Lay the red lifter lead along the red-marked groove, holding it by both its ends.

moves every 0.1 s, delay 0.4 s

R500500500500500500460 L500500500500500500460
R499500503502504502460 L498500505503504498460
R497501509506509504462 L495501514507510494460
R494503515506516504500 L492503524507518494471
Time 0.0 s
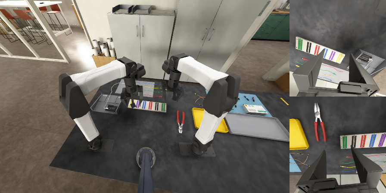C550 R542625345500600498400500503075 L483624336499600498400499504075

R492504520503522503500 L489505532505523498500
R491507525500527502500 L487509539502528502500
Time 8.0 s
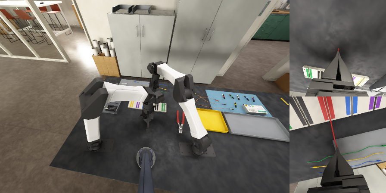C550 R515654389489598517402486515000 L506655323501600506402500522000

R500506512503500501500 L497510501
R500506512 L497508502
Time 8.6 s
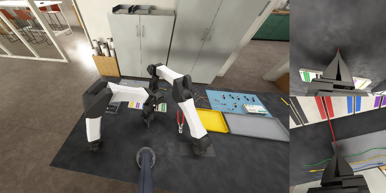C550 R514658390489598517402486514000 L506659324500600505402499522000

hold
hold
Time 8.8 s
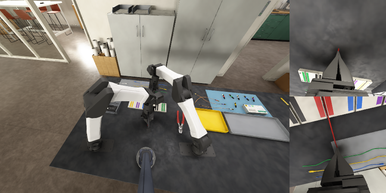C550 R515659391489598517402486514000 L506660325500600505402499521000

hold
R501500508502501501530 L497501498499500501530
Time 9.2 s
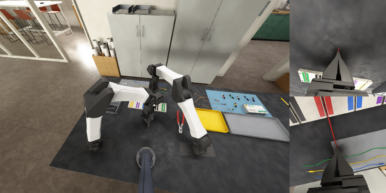C550 R515659391489598517402486514000 L506660325500600505402499522000

R500501505502500500500
hold
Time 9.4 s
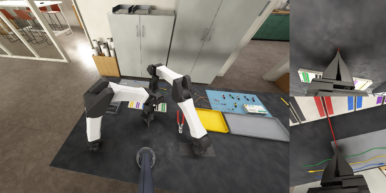C550 R515659391489598517402486514000 L506660325500600506402499521001

hold
R502502503
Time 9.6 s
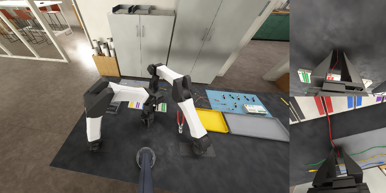C550 R515659392488598518402486515030 L505660325499600505402498521030

hold
hold
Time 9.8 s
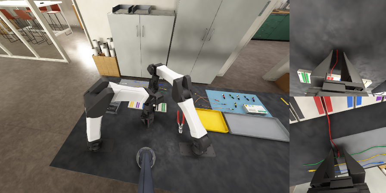C550 R514658392488597519402485514030 L505660325499600505402498522030

hold
R501497502 L499496499
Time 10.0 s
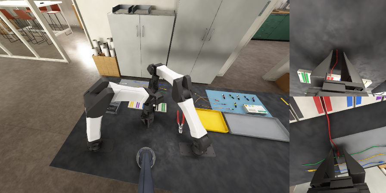C550 R514658392488597519402485514030 L505660325499600505402498522030

R501492500500500500500 L500492500
R502484500 L500483500
R504476499 L498474500
R507468495 L492465501
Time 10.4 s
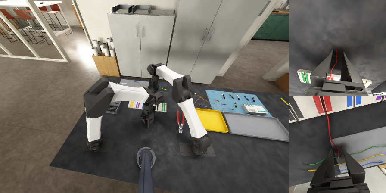C550 R514659392488597519402485514030 L505660325499600505402498522030

R508463487 L485460501
R511461481 L479459501
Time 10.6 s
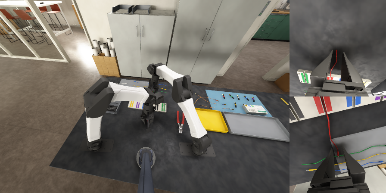C550 R514657392488597519402485514030 L505660325498600505402497521030

R513462480 L476464500
R512470482 L479473500
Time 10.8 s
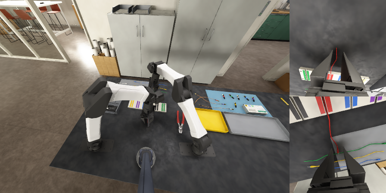C550 R515653392488597519402485514030 L505655325498600504402497521030

R510480486 L484481500
R506490491 L491489500
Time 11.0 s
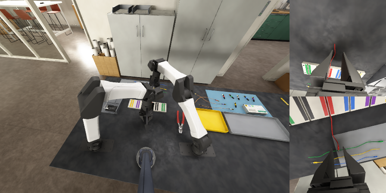C550 R516647390488598518402486514030 L502648325498600505402497522030

R504496496
hold
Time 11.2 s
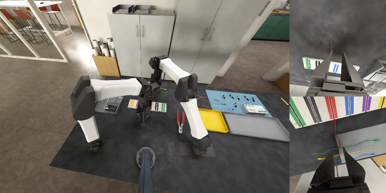C550 R518640386488598518402485514030 L497641325498600505402497521030

hold
hold
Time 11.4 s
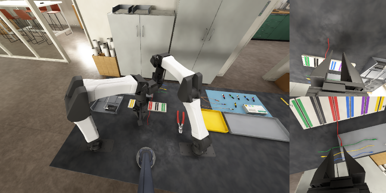C550 R520635383488597519402485514030 L494638325498600505402497521030

hold
hold
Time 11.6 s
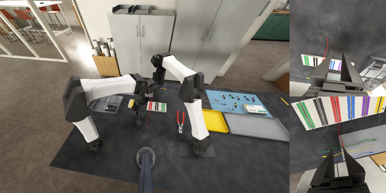C550 R521635382488598518402486515030 L493637325498600505402497522030

hold
hold
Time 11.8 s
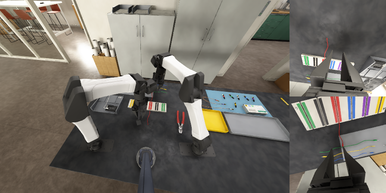C550 R521635382489598518402486515030 L493637325498600505402497522030

hold
hold
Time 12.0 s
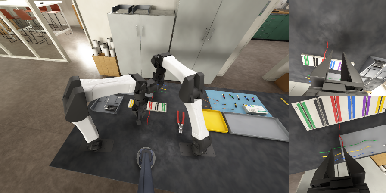C550 R521635382489598518402486515030 L493637325498600505402497522030

hold
hold
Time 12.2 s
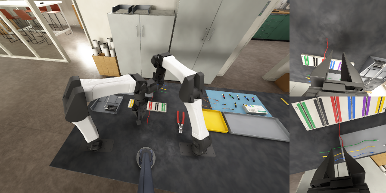C550 R521635382489598518402486515030 L493637325498600505402497522030

hold
hold
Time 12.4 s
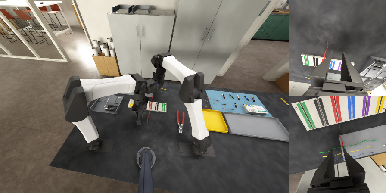C550 R521635382489598518402486515030 L493637325498600505402497522030

done
